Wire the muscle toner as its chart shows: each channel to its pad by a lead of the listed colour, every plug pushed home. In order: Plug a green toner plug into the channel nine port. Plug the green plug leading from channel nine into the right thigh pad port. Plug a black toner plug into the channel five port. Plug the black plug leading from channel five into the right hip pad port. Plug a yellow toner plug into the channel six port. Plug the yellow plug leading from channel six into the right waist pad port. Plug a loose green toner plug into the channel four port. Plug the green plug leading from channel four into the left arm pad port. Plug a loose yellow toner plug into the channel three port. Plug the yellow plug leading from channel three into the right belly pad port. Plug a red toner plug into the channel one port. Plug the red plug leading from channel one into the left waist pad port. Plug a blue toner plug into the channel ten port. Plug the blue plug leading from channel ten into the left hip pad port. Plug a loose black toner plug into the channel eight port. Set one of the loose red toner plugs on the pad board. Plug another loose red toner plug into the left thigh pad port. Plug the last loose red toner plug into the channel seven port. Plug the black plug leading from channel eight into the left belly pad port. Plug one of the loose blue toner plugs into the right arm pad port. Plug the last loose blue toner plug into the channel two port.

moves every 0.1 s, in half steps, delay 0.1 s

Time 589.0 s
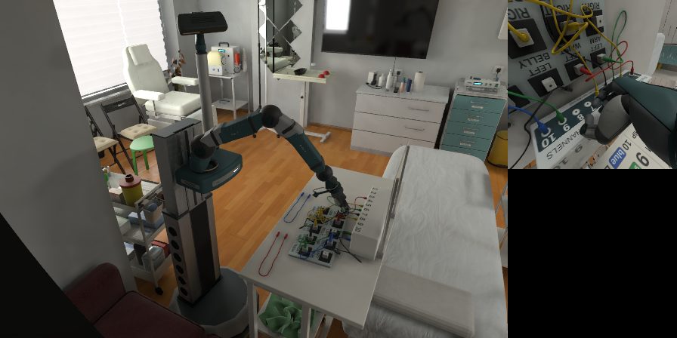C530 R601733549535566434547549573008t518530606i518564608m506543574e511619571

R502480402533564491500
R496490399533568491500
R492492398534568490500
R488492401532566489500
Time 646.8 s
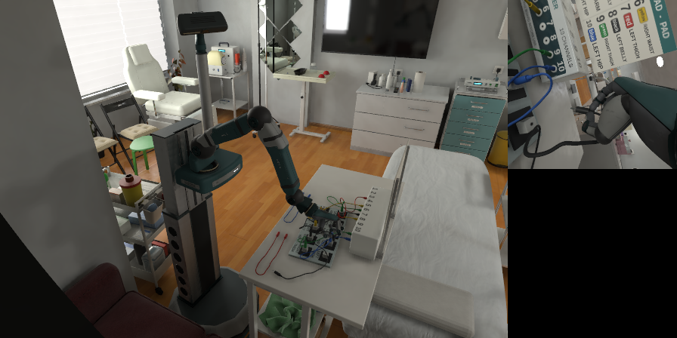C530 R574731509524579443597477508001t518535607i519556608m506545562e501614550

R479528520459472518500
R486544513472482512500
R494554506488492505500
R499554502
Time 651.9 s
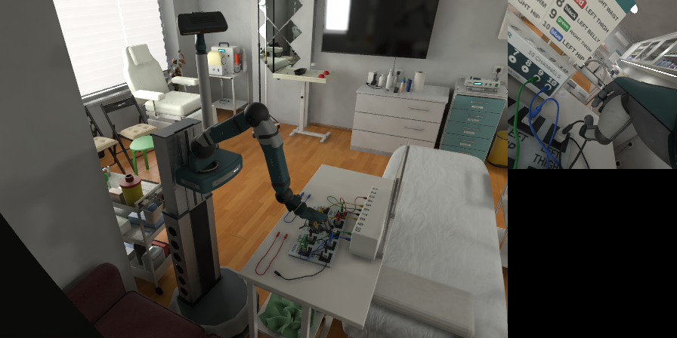C530 R567732515537592490574464443011t518528607i518566608m506543574e498612548

R495514488553542468500
R495536488552542470500
R495558488549540471500
R494574490544536472500
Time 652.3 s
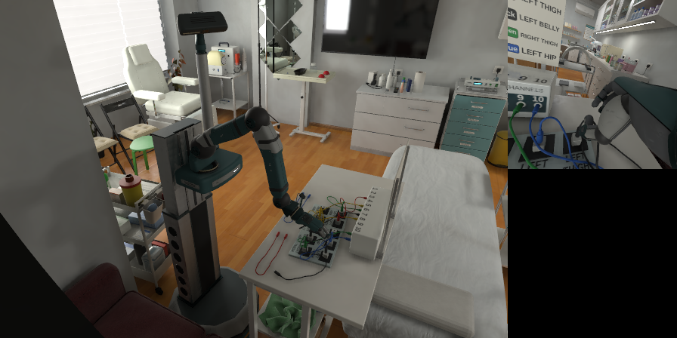C530 R567737514557582510545480413011t518528607i518566608m506543574e501619544

R494576490536528477500
R495566493528522484500
R496548495519516488500
R498526496510508494500
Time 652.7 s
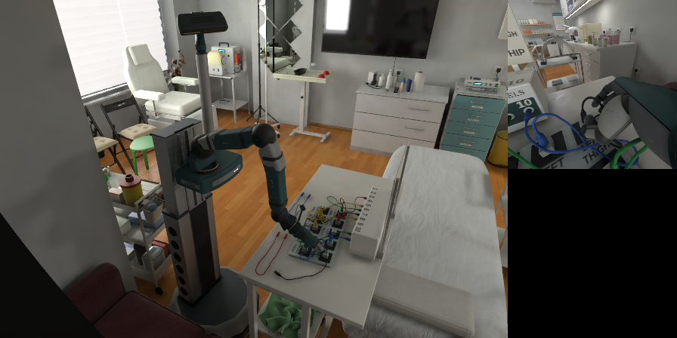C530 R567751512571568517525498403011t518528607i518566608m506543574e505633540

hold
hold
hold
R498500499
hold
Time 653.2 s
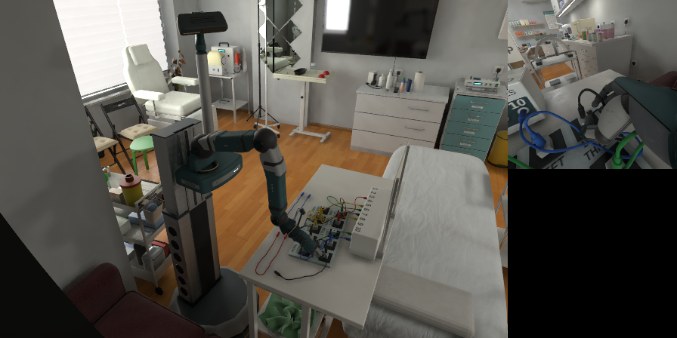C530 R566753512572567517522500403011t518528607i518566608m506543574e505634540

hold
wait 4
R511502502
R520506505500496500500
R524506507
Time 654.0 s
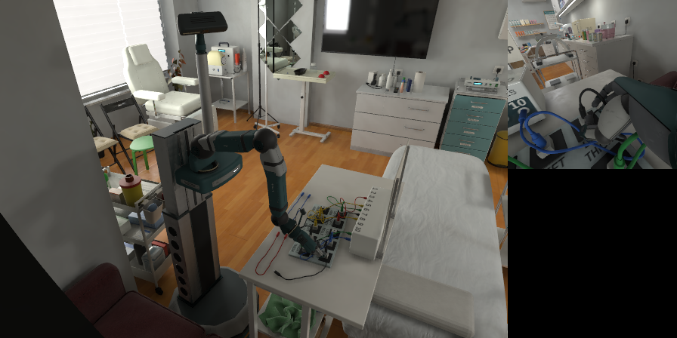C530 R568754513572567518523500403011t518528607i518566608m506543574e506635540

R522504506498496499500
R514504504
R504502500500500500500
R500500500
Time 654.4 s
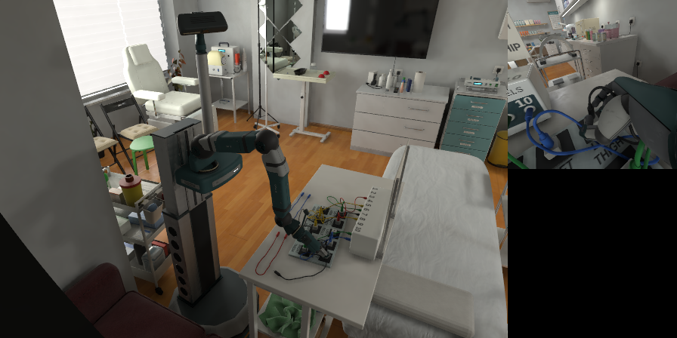C530 R572755513572567519525500403011t518528607i518566608m506543574e507636541

hold
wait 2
R497474498
R497446498
R497430498
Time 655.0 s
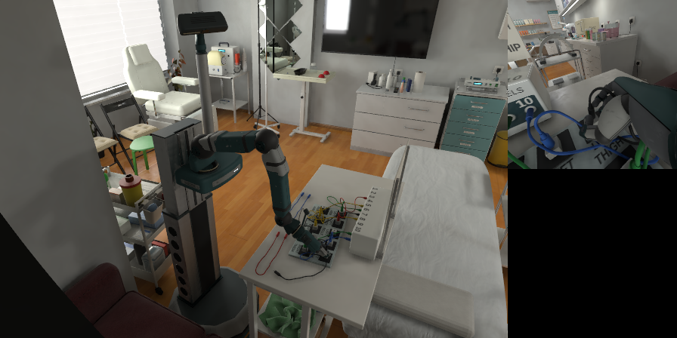C530 R571751513572567519525500403011t518528607i518566608m506543574e506631542

R496430495
R494436483500504500500
R491448467500506500500
R489478452500510500500
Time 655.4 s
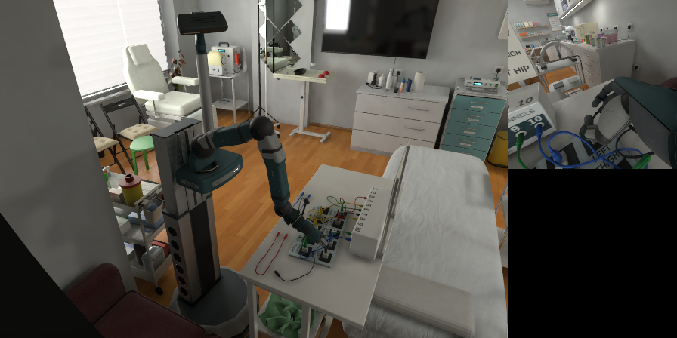C530 R570737511573567517523500403011t518528607i518566608m506543575e500619543

R488510445500510500500
R493540461
R497556482500504500500
R496564495
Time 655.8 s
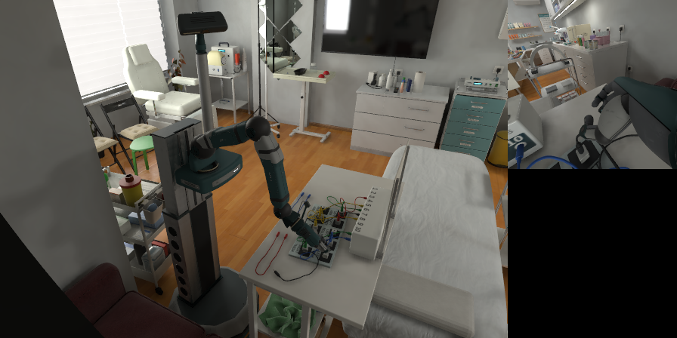C530 R568741502573567513518500402011t518528607i518566608m506543575e501626538

R496562502500500500500
R494546515500498500500
R492528530500496500500
R490514538498494499500t499500500
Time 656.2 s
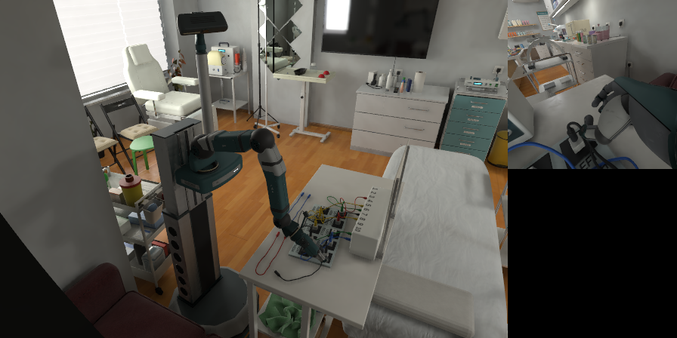C530 R568752504573567514518500402011t518528607i518566608m506543575e504634537

R494506538498494499500
R503504532500494500500
R516506523500494500500
R525508517
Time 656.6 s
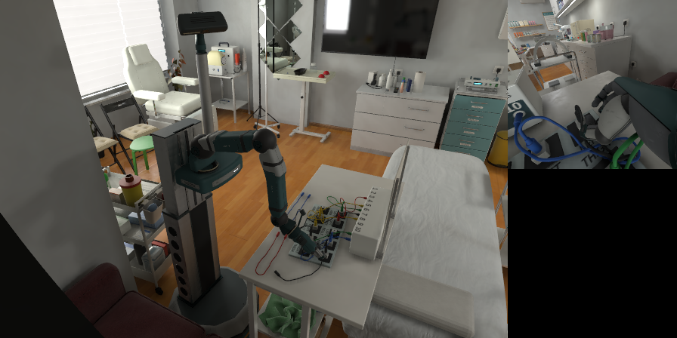C530 R567753511573567517523500403011t517529606i518566608m506543575e506635540

R526506511500496500500
R518502506
Rt500499500
hold
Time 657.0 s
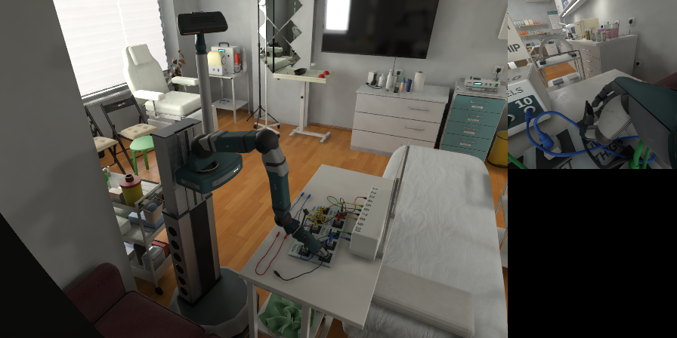C530 R572754514572567519525500403011t517529606i518566608m506543575e507636541

hold
hold
hold
hold
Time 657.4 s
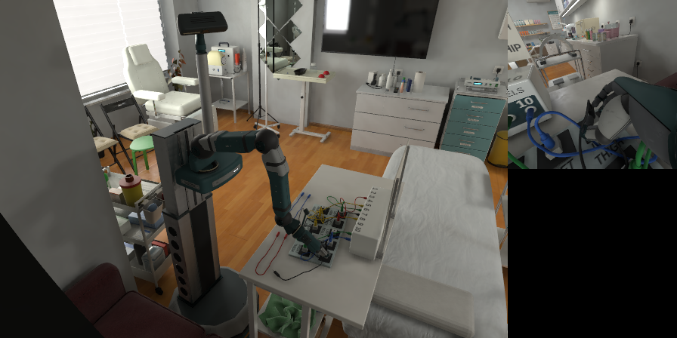C530 R572754514572567519525500403011t517528606i518566608m506543575e507636541

hold
R498504499t500501499i500498499
R498506499500500500500t500504498i500496498m500500498
Rt500505500i500495500m500500499
Rm500500501
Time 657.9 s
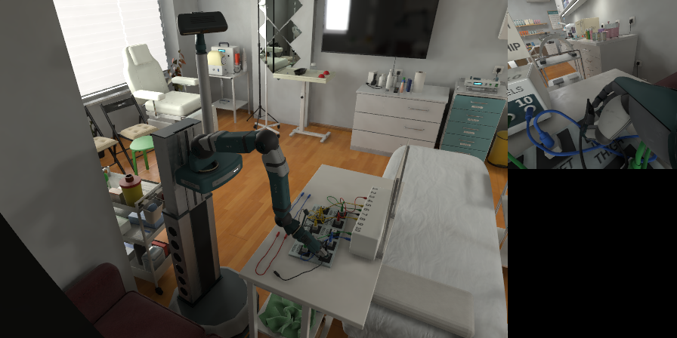C530 R572755514572567519525500403006t517531605i518562607m506543573e507636541

Ri500496501m500500501
Rt500502500i500495500
Ri501495500
Rt500503500i500499500
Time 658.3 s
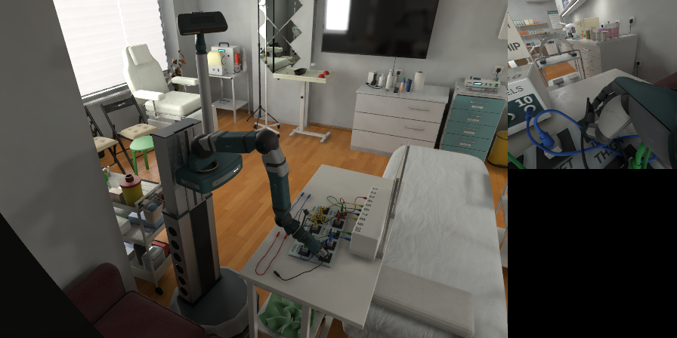C530 R572755514572567519525500403002t517534606i518558608m506543574e507636541

R500500500t501501499i501497498
Rt501506497i501492496m500500498
Rt501510494i502488493m500500497
R498498499t502512494i503487493m500500497
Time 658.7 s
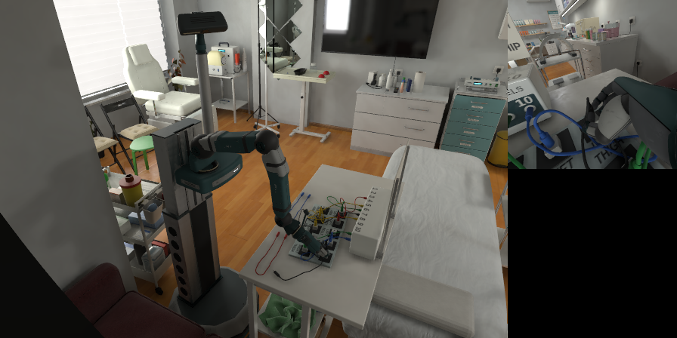C530 R572755514572567519525500403001t517535606i518558608m506543572e507636541

R498492499m500500497
R500486500i503486492m500500497
R500478500t502513493m500500497
R498474499m500500497
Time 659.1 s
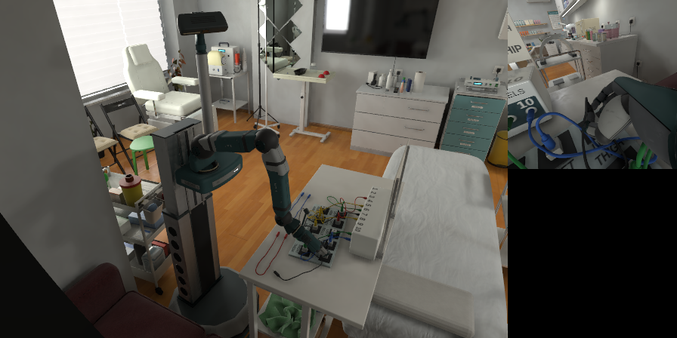C530 R572752514572567519525500403001t518535606i518557609m507543569e507634542

R498468499
R500466500m500500497
R500476500
hold
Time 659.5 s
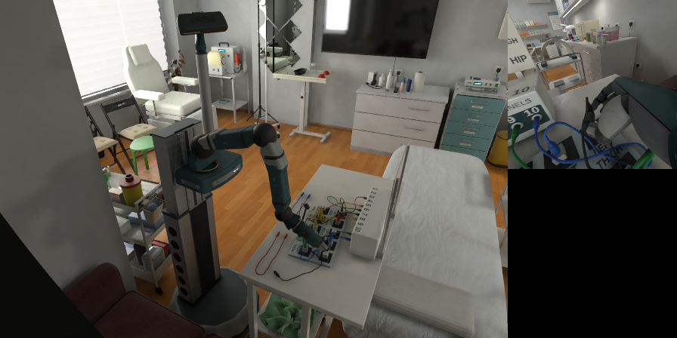C530 R571746514572567519525500403001t518535606i518557609m507543565e505628543

Rm500501498
hold
hold
R500476500
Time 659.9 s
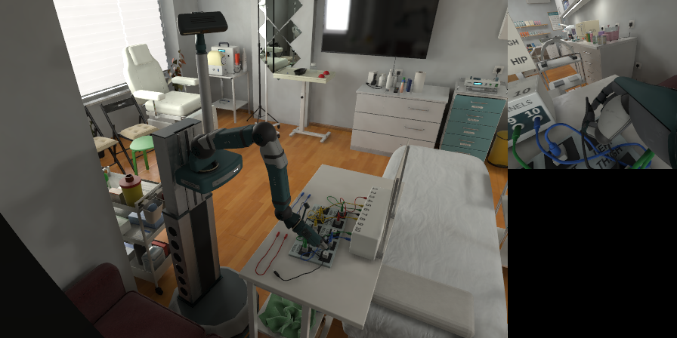C530 R571746514572567519525500403001t518535606i518557609m507544563e505628543

R501452498499500502500
R503440490493496508500
R506442478487490518500
R509460464480482530500
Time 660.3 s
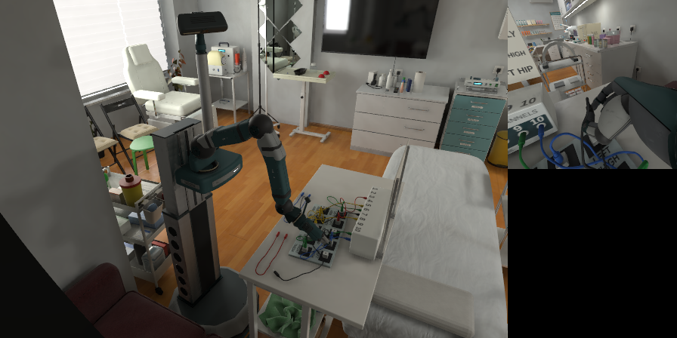C530 R572735511567572518529497404001t518535606i518557609m507544563e500618545

R511482453474476538500
R509492448471470541500
R510492446473468542500
R509494445476468542500
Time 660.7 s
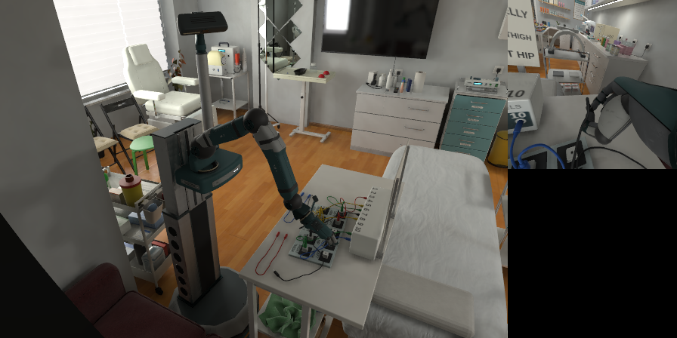C530 R573733501540591513550491414001t518535606i518557609m507544563e497615543

R507496444477466540500
R507502444475462536500
R508510447474460533500
R508522449472460528500
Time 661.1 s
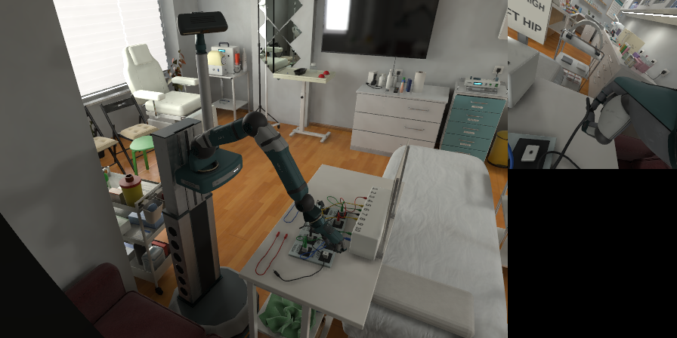C530 R574734489511599502573494432001t518535606i518557609m507544563e497619539

R510532450468458523500
R511540453464458518500
R513546454461458515500
R512550456461460515500
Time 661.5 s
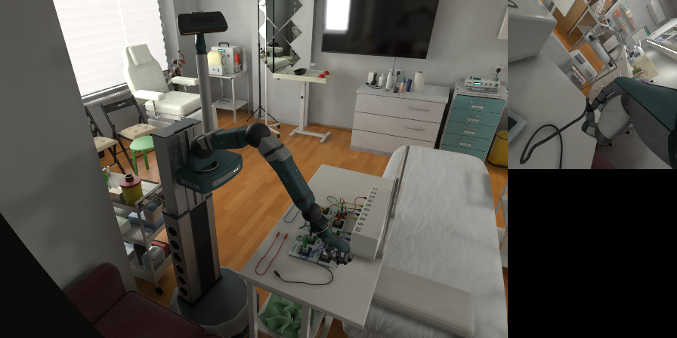C530 R576742478498598478591493460001t518535606i518557609m507544563e500629535

R509550457461462515500
R509550457460462514500
R510550459461464515500
R507550467470472512500
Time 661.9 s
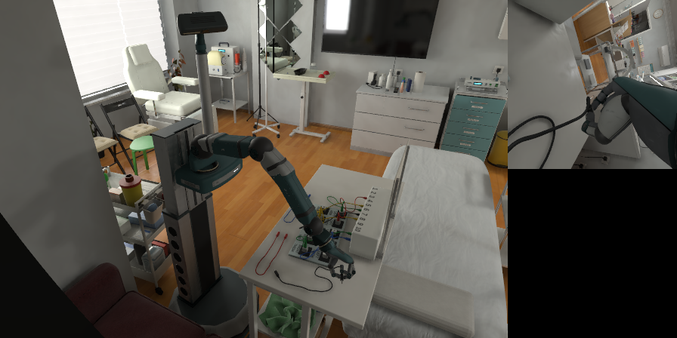C530 R578753467497587451599497489001t518535606i518557609m507544563e502643531

R505548475477480508500
R503542483486490504500
R503538490495496501500
R504536493
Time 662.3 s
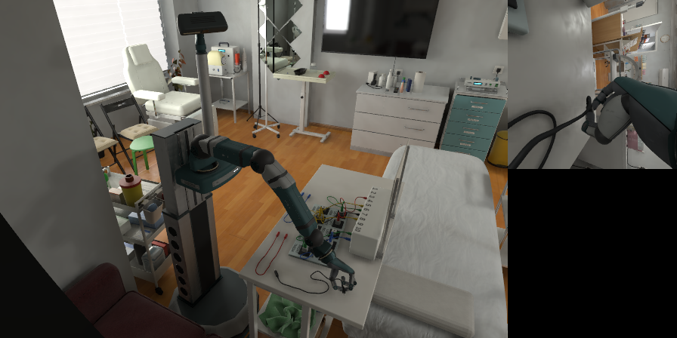C530 R579762463498581442600501498001t518535606i518557609m507544563e503654530

R503532495
R499518497
hold
R500502500
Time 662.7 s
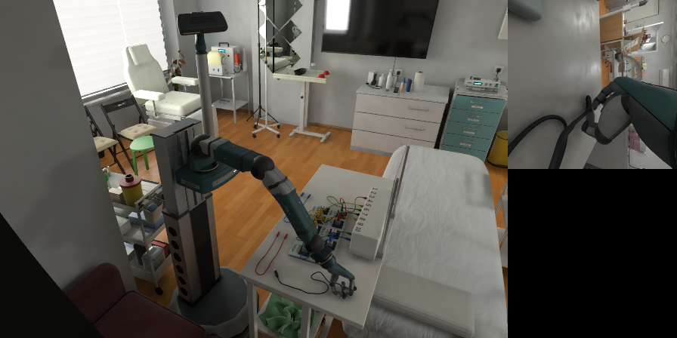C530 R579766462499581441600500498001t518535606i518557608m507544563e503659530

hold
Rt501510495i502489494
Rt500504498i500496498
Rt500499500i500501500
Rt500497500i500503500
